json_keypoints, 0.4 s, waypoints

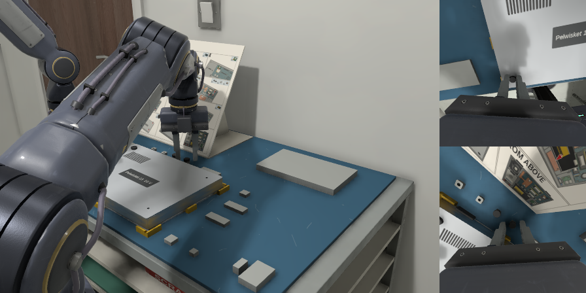R 591 127 30, 0 0 -100, 71 -71 0, 31. L 362 245 54, 0 0 -100, -26 -97 0, 14. Base. Camera -31 -531 431, 69 61 -39, 66 -75 -2
{"right": {"points": [591.0, 128.0, 149.9, 573.0, 145.3, 29.8, 608.8, 109.7, 29.9]}, "left": {"points": [362.4, 245.1, 174.2, 357.7, 228.5, 54.3, 366.6, 261.4, 54.2]}, "base": [0.0, 0.0, 0.000]}

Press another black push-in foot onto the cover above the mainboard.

{"right": {"points": [590.9, 127.1, 150.2, 584.1, 134.5, 30.2, 598.3, 120.4, 30.2]}, "left": {"points": [362.5, 244.9, 167.6, 359.7, 235.1, 47.6, 364.9, 254.5, 47.6]}, "base": [-0.1, 0.0, 0.000]}
